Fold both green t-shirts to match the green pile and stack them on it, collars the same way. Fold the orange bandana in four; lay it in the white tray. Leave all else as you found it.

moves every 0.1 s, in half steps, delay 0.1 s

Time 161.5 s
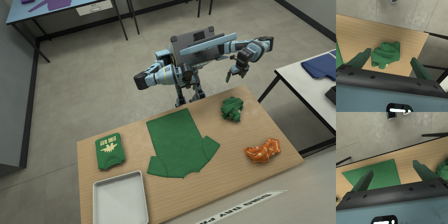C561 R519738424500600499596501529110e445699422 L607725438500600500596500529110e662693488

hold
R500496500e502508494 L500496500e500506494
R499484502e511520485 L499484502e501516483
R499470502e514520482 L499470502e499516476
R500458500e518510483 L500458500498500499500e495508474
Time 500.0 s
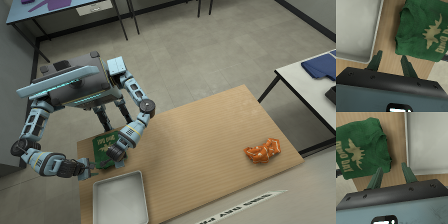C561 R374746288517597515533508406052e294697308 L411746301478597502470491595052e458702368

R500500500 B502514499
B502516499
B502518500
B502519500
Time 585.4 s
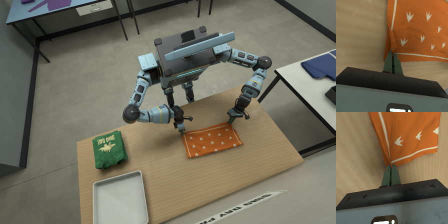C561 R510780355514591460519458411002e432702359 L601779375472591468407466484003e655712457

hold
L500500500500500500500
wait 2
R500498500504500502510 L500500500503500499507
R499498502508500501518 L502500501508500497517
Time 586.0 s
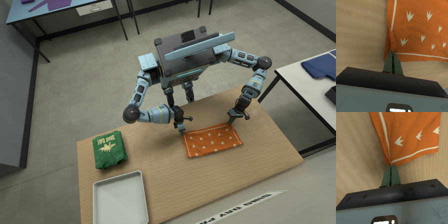C561 R509780355514591460519458411002e433702359 L601779375472591468407466484004e655712457

R498498504510500502500 L504500500511500494500
R498500504511500505523 L506500500512500492505
R501500509517500505500 L512500503513500490500
R498500514521500507500 L518500503514500486500
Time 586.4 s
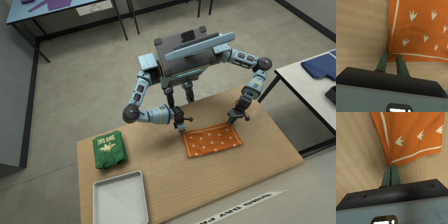C561 R509780356511594468520466408006e433700359 L602779375477594476406472482025e654711453

R495502522522500509500 L528502505516500483500
R495504528524500510504 L536502508516500483504e495484481
R494502526521498511500 L532502507515502485500
R495498522518496509500 L524500504514504486500
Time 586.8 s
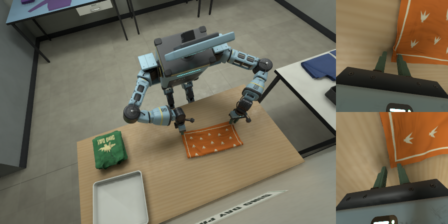C561 R508780361505599485521484404029e435699359 L609780376488598487403486480029e653709448

R497492512513492505500 L513494501510508491500
R498484504509490504505 L505484498505510498505
R499476502506488502500e498476499 L501476498503512499500
R500470500506488502500 L501470498503512499500
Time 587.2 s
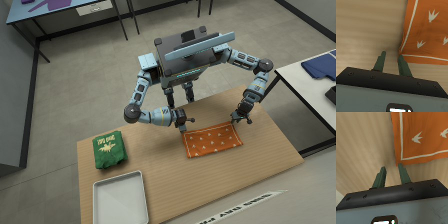C561 R508778363501600494528494404034e435697358 L611778377493600494401492485034e652707446

R501466498506490502500 L499468497504510500500
R502468496506492500503 L501468498504508500503
R502470496504494500500 L501472498503506499500
R500472496504494502500 L500472500502506501500
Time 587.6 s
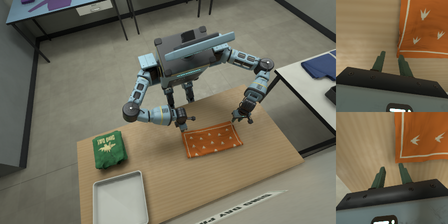C561 R508771362501600498535498406037e434693359 L611771376493600497401493492037e652705445

R500474496504494502500 L500476500502506501500
R502478496502496501500 L500480500
R501488498 L500488500501502498500
hold
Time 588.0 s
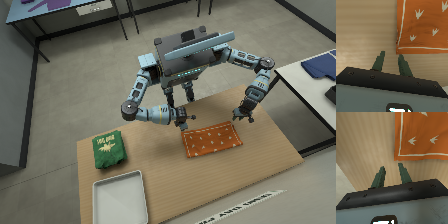C561 R508765362500600500538500408037e434691359 L611766376493600498400493495037e652703445

hold
hold
B500501499
B501505496
B503512492
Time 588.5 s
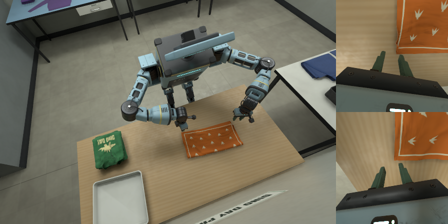C561 R508765362500600500538500407037e434691359 L611765376494600499400494496037e653703444

B504519489
B505524485
B506528482
B507531480
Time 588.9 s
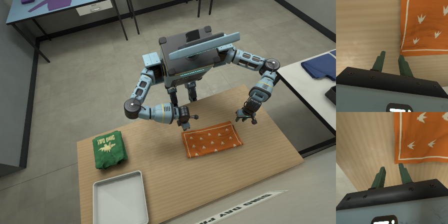C561 R513765363500600500533500406037e439691364 L617766372493600499400493501037e661703439

B508533479
B508534478
B508534478
B507533479
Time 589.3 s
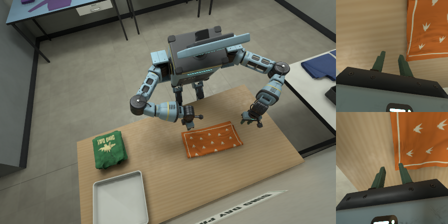C561 R521765364500600500527500404037e447691370 L625766367493600499400493507037e674703430

L498500499 B507530481
B506527483
B505522486
B503517489
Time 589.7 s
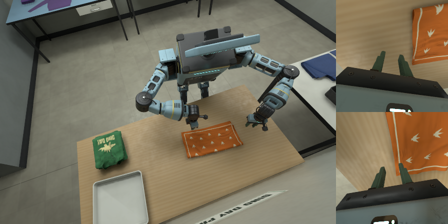C561 R528765365500600500522500402037e454691374 L632766362493600500401493512037e684703422

B502510493
B501504497
hold
hold
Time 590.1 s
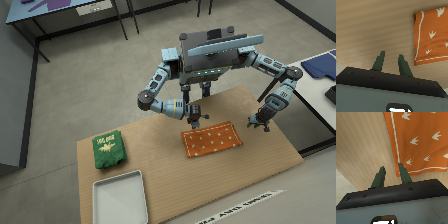C561 R529765365500600500521500402037e456691376 L633766361493600500401493514037e686703420

hold
hold
R510500502500494500500 L497500492500498500500
R518498503500486500500 L492500484500496500500
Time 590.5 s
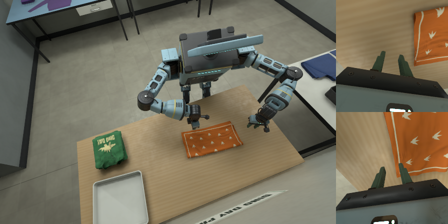C561 R530765365500600500523500403037e456691375 L633766360493600500401493513037e685703420

R522498505497482501500 L491500481500494500500
R524498505497482501500 L491500481500494500500
R526498504498482499500 L491500481500494500500
R527498503498480499500 L489500478500494500500
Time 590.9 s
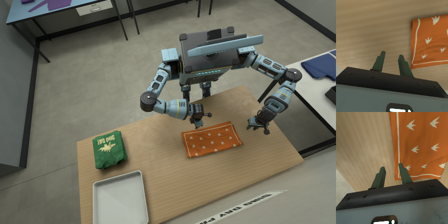C561 R535765366500600498536499407037e461691373 L630766356493600500401493509037e683704416

R529500503498478499500 L488500476500494500500
R533500505499476502500 L488500476500494500500
R536498506497474501500 L488500476500492500500
R540498508498474499500 L487500475500492500500
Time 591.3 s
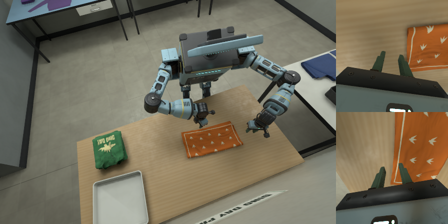C561 R542765367499600497552498415037e468691371 L628766351493600500400493504037e679704412

R543498507498472499500 L485502474500490500500
R545500506497470501500e546496489 L485502474500490500500
R550500505497468501500e550490490 L484500476500490500500
R552498506498468499500e549496492 L484500476500490500500
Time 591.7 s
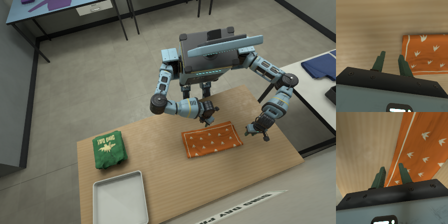C561 R552765368500600495570497428037e478690368 L624766345493600500400493496037e674705408

R553498507496466498500 L483500478498490499500
R553502507497466501500 L483504482500490500500
R556500506497466501500 L483500482500490500500
R556500506497466501500 L485502485500492500500
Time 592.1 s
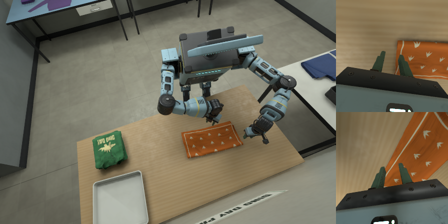C561 R564764370501600494586496449037e490691367 L621766341493600499401493489037e670705404

R556502506498466504500 L483504489500494500500
R556506506498466506500 L483506489
R556510506498468504500 L485508489500498500500
R554512505498470504500 L487510490500496500500
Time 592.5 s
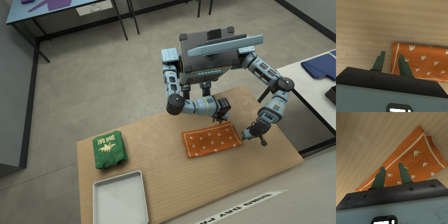C561 R578766371499600493597499475037e503692368 L617768338493600499401493485037e667706401

R552512504500470504500 L486510492
R549514503500472504500 L488512493500498500500
R547514502498474504500 L488512493500498500500
R544514503498476504500 L489512495500498500500
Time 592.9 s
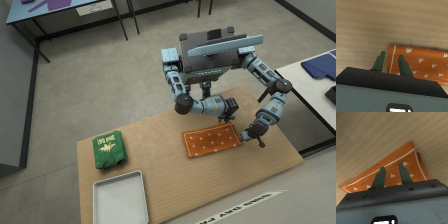C561 R587769372497600492600503494037e515695370 L614770336493600499402493483037e664707399

R542514502498478504500 L491510496
R539514501499480502500 L491510496500498500500
R537512500499482502500 L491510496500496500500
R534512501499484502503 L493510497500498500503
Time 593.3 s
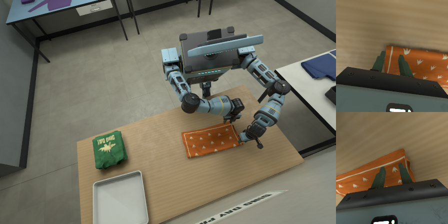C561 R596771372496600491599505509037e524698373 L612772336493600499402493481037e662708398

R532512502499484502500 L494508498500498500500
R530510501499484502500 L496508498
R519506501499490502500 L496504498
hold
